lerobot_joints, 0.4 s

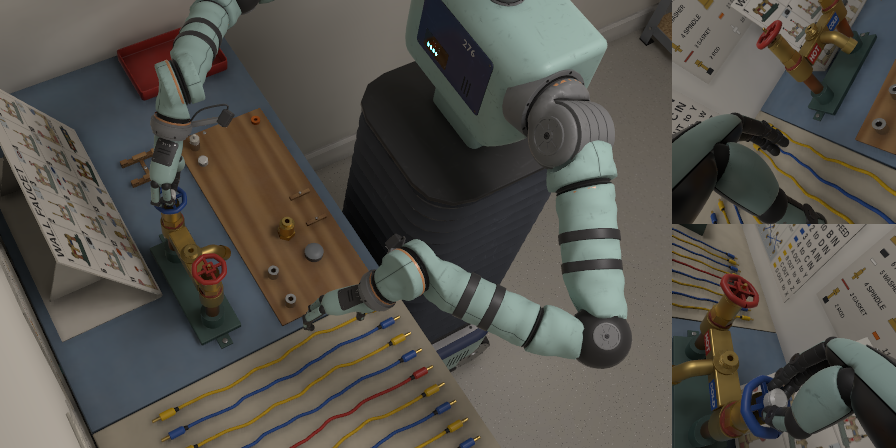R joints 60 34 -43 85 81 -80 33, 562 -66 214, -1 1 -100, 76 65 0, 12, tips 11 26 104, 20 50 105, 5 51 105. L joints 26 67 -36 127 65 -74 61, 411 239 154, 0 0 -100, -94 33 0, 71, tips 13 2 105, 20 -81 105, 5 -81 105. Torso joints 344. Base. Camera 813 695 1458, -32 -40 -86, -86 50 9
{"right_j1.pos": 59.6, "right_j2.pos": 34.0, "right_j3.pos": -43.5, "right_j4.pos": 85.3, "right_j5.pos": 80.9, "right_j6.pos": -80.3, "right_j7.pos": 33.2, "right_grip.pos": 15, "right_thumb_x.pos": 11.4, "right_thumb_y.pos": 26.0, "right_thumb_z.pos": 103.7, "right_index_x.pos": 19.8, "right_index_y.pos": 50.0, "right_index_z.pos": 104.9, "right_middle_x.pos": 5.1, "right_middle_y.pos": 51.2, "right_middle_z.pos": 104.8, "left_j1.pos": 25.8, "left_j2.pos": 67.2, "left_j3.pos": -36.4, "left_j4.pos": 126.8, "left_j5.pos": 64.6, "left_j6.pos": -73.8, "left_j7.pos": 61.3, "left_grip.pos": 87, "left_thumb_x.pos": 13.0, "left_thumb_y.pos": 2.1, "left_thumb_z.pos": 104.9, "left_index_x.pos": 20.4, "left_index_y.pos": -80.8, "left_index_z.pos": 105.4, "left_middle_x.pos": 5.5, "left_middle_y.pos": -81.2, "left_middle_z.pos": 105.2, "t1.pos": 343.6, "forward.pos": 0.0, "left.pos": 0.0, "turn_left.pos": 0.0}

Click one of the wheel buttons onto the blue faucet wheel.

{"right_j1.pos": 59.7, "right_j2.pos": 34.2, "right_j3.pos": -43.6, "right_j4.pos": 85.4, "right_j5.pos": 81.4, "right_j6.pos": -80.8, "right_j7.pos": 33.5, "right_grip.pos": 0, "right_thumb_x.pos": 12.9, "right_thumb_y.pos": 40.0, "right_thumb_z.pos": 99.4, "right_index_x.pos": 18.7, "right_index_y.pos": 44.1, "right_index_z.pos": 103.0, "right_middle_x.pos": 4.9, "right_middle_y.pos": 41.7, "right_middle_z.pos": 101.0, "left_j1.pos": 25.8, "left_j2.pos": 67.2, "left_j3.pos": -36.4, "left_j4.pos": 126.8, "left_j5.pos": 64.6, "left_j6.pos": -73.9, "left_j7.pos": 61.3, "left_grip.pos": 88, "left_thumb_x.pos": 13.0, "left_thumb_y.pos": 2.1, "left_thumb_z.pos": 104.9, "left_index_x.pos": 20.4, "left_index_y.pos": -80.9, "left_index_z.pos": 105.4, "left_middle_x.pos": 5.4, "left_middle_y.pos": -80.6, "left_middle_z.pos": 105.1, "t1.pos": 343.2, "forward.pos": -0.1, "left.pos": 0.0, "turn_left.pos": 0.0}
